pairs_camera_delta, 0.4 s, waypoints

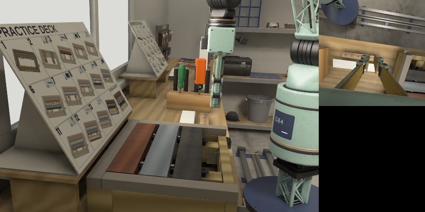R 191 -20 1033, -3 96 26, -14 26 -96, 17. Base. Camera 388, 3 -96 -28

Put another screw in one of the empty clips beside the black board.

position x=-2 y=-7 z=+88 rotation rx=+1.0 ry=+0.1 rz=-0.3 | base forward=+0 left=+0 turn_left=+0.0
